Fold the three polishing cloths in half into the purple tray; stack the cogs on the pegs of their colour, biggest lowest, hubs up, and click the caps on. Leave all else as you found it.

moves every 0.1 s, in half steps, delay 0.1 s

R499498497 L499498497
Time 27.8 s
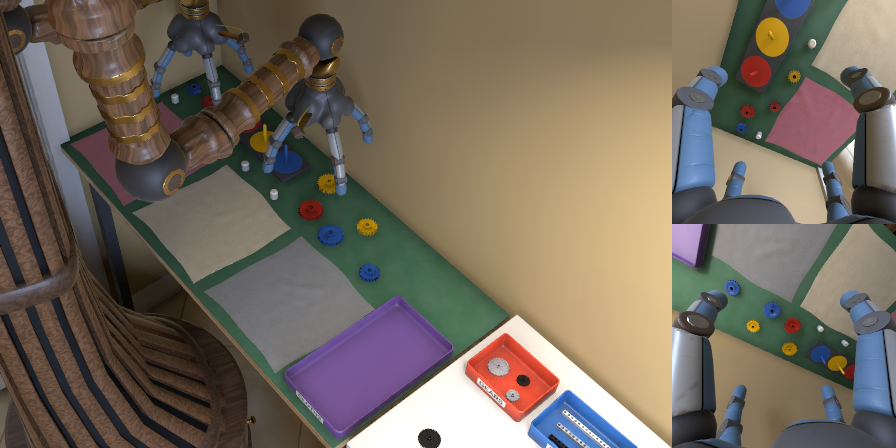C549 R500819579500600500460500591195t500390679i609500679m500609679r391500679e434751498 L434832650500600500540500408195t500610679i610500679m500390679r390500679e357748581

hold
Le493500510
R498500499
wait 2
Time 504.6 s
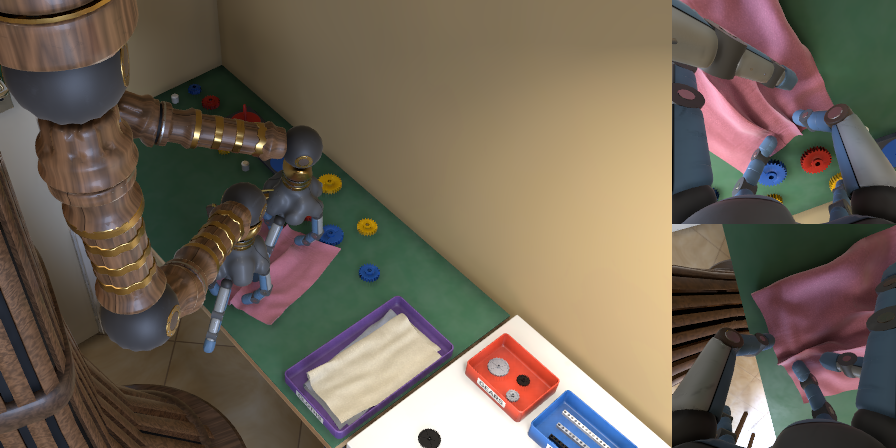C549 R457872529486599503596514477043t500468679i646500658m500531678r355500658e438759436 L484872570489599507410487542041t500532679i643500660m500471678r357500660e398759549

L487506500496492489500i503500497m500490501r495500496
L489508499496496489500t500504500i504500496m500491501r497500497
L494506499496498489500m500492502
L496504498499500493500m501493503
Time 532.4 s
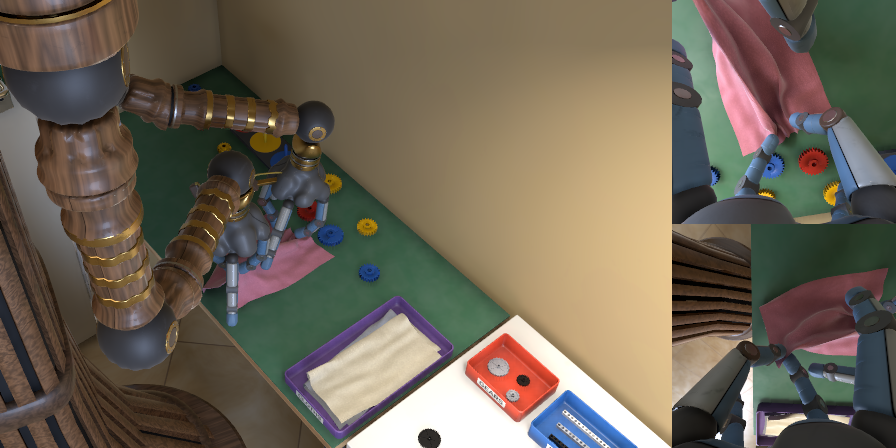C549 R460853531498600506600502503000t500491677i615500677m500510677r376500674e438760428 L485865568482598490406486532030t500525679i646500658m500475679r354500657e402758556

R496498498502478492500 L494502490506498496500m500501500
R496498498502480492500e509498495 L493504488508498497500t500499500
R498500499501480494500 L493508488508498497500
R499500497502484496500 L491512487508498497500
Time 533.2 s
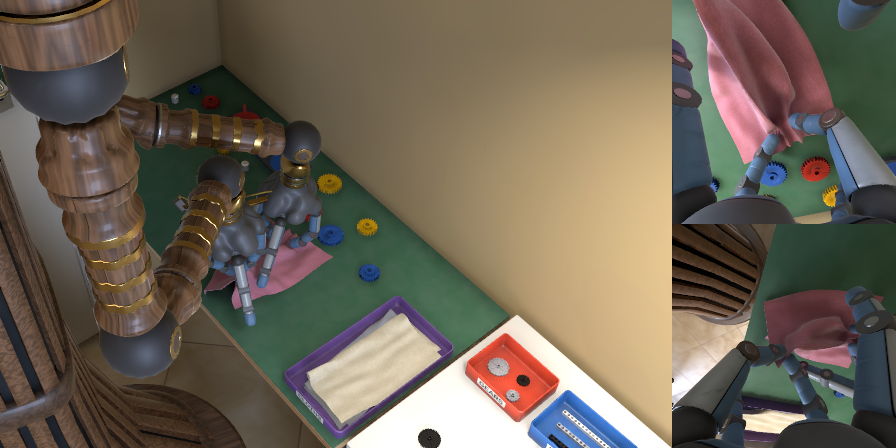C549 R460853530504600509596494528000t500491677i615500677m500510677r376500674e439759424 L482869563487599500405488528028t500524679i646500658m500476679r354500657e396759547

L497508496
hold
L498500499
hold
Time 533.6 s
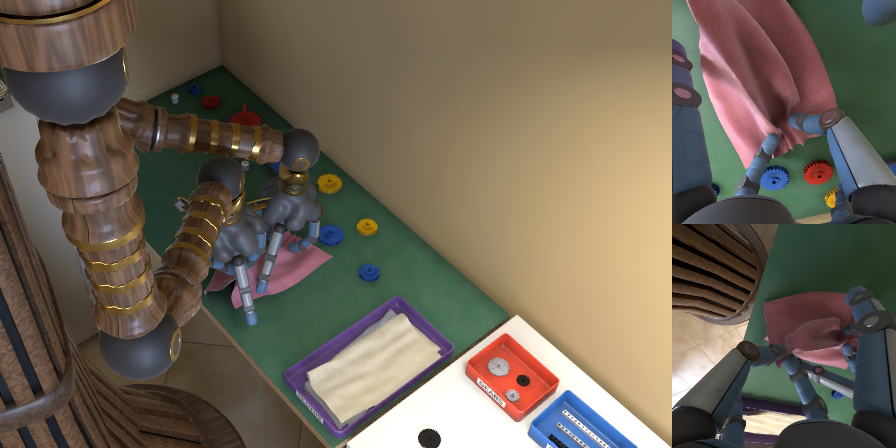C549 R460853531503599510595494530000t500491677i615500677m499510677r376500674e439759424 L482871563488599502405488528028t500524679i646500658m500476679r354500657e396759546

hold
L497498496t500498500m500503500
Lt500496498i499500500m500506497r501500501
L499500497t500491496i496500503m500513494r505500504
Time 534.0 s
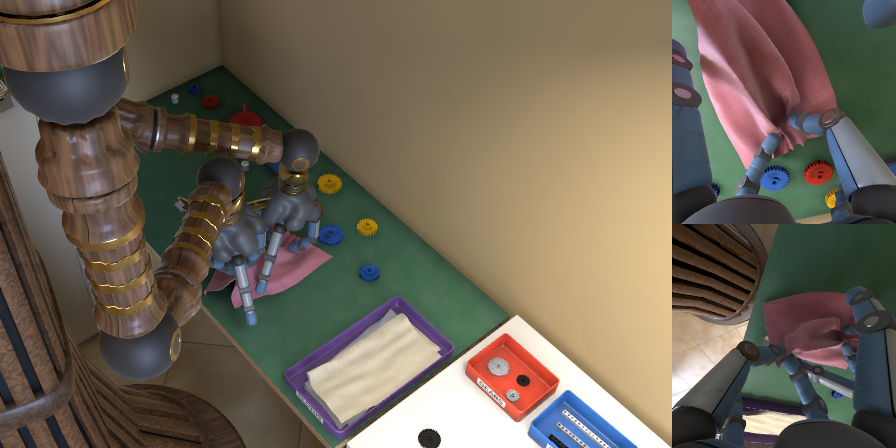C549 R460853531503599510595494530000t500491677i615500677m499510677r376500674e439759424 L482871562488599502405488528026t500523679i646500658m500477679r354500657e396759546

L500500496t500488494i492500506m500517491r508500507
L500500496i492500506r508500506
L499502497i492500506r508500506
L499502497i492500506r508500506
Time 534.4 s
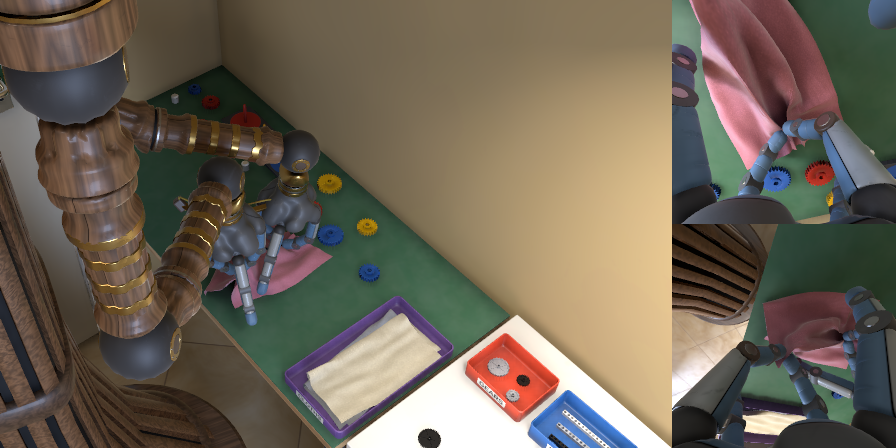C549 R460853531503599510595494530000t500491677i615500677m499510677r376500674e439759424 L482872562488599502405488528000t500511673i637500664m500493671r362500664e396759546

L500500496i492500505r508500505
L501500498t500498500i492500505r508500505
Li492500505r508500505
Li492500505m500503499r508500505
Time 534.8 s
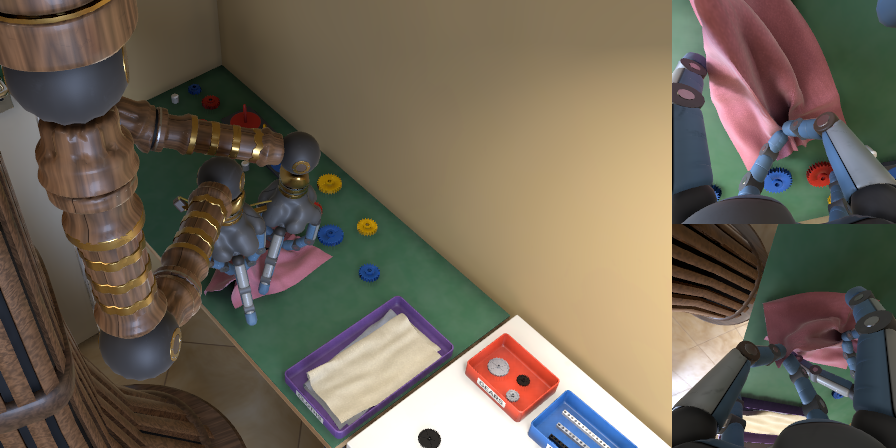C549 R460853531503599510595494530000t500491677i615500677m499510677r376500674e439759424 L482872562488599502405488528000t500511674i628500670m500494671r372500671e397759547

Lt500497499i491500505r508500504
Li492500504m500504499r506500503
Lr505500503
Li496500501m500504498r506500503
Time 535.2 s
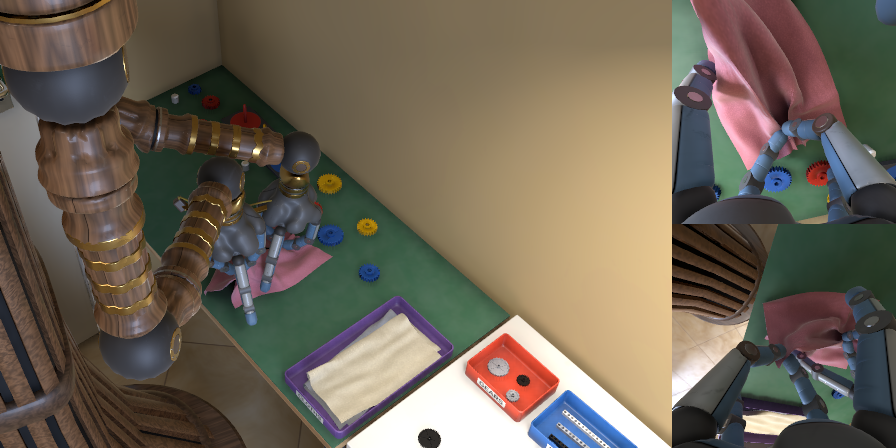C549 R460853531503599510595494530000t500491677i615500677m499510677r376500674e439759424 L482872562488599502405488528000t500510674i618500676m500494672r377500674e397759547

Lt500496498i498500501m500505498
Lr504500502
Lr505500502
L497496496t500496498
L497492496
L498488499m500505497r505500502
L499486502t500495498
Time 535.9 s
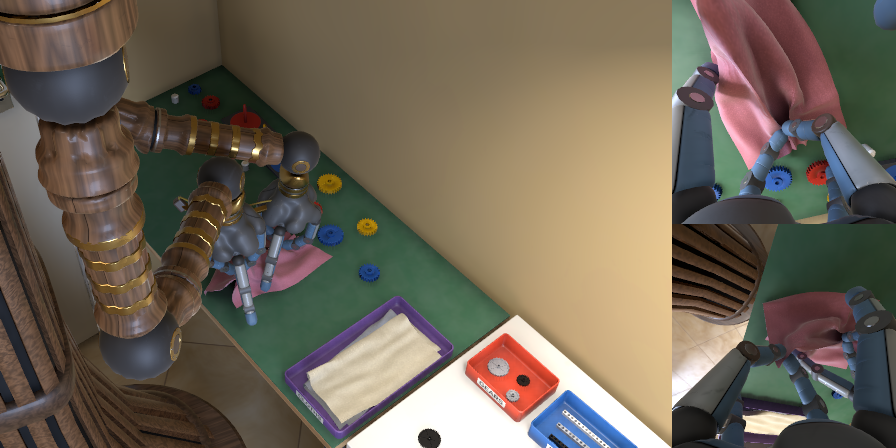C549 R460853531503599510595494530000t500491677i615500677m499510677r376500674e439759424 L482871561488599502405488528000t500510675i616500677m500495672r381500676e396759546

L499484502
L501484503
L499486502t500505504i530500480m500491506r470500481
Lt500501503m500494506
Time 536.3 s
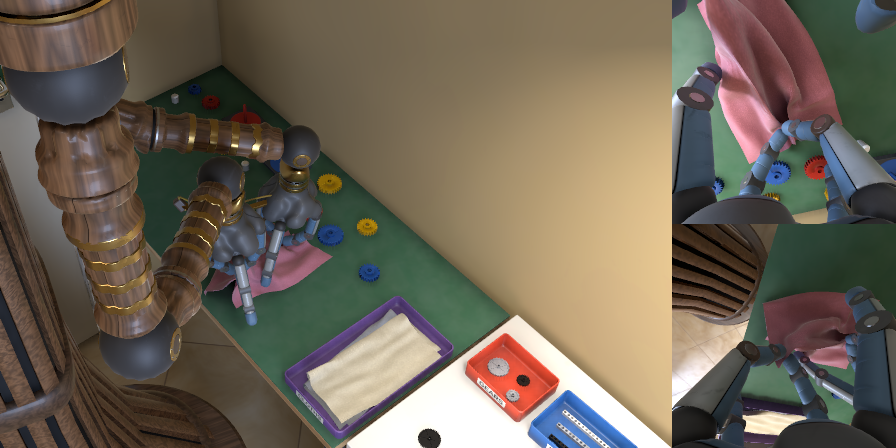C549 R460853531503599510595494530000t500491677i615500677m499510677r376500674e439759424 L482868562488599502405488528000t500509675i616500677m500494673r384500677e396759545

Lt500500503
Lt500496501i509500493m500501502
Lt500495500m500504500
L498498499t500499500m501500500
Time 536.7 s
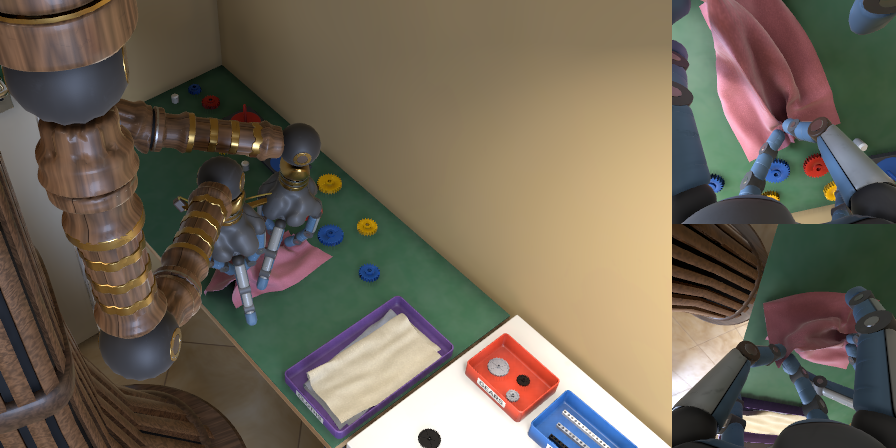C549 R460853531503599510595494530000t500491677i615500677m499510677r376500674e439759424 L482867562488599502405488528003t500511679i644500659m500488679r356500659e395759545

L497498501t500509500m500493500
L496498505501500503500t500513501m500487500
L493496510500500504500t500514500m500488500
L493496514500502504500t500508500
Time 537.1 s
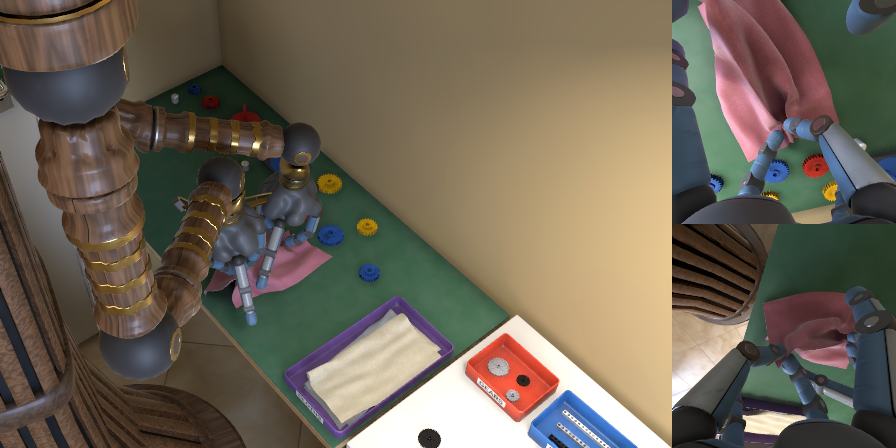C549 R460853531503599510595494530000t500491677i615500677m499510677r376500674e439759424 L482867563487599502405487528012t500516679i646500657m500484678r355500658e396759545

L492496516501502507500
L492496516501502507500
L492498516500500504500
L491500514499500506500
